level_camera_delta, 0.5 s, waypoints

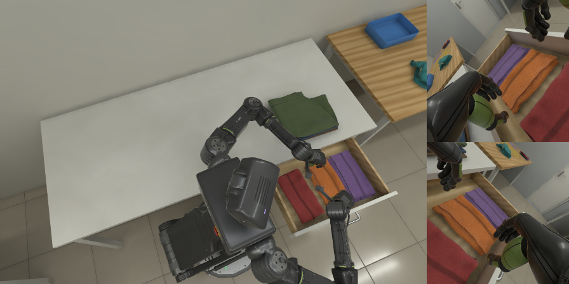R 533 1212 271, 2 100 5, 82 -5 57, 34, tips 15 22 125, 21 71 126, 4 71 126, -12 72 121, -28 74 110. L 464 1215 442, 3 100 6, -100 4 -6, 34, tips 15 -22 124, 21 -71 125, 4 -71 125, -13 -72 122, -28 -74 110. Base. Camera 2066, -2 90 43, 100 2 0

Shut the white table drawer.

R535506410544460473498t500501500i500499500m500499500r500498500l500500500 L487435511496499495501t500500500i500500500m500500500r500500500l500500500 B500500500
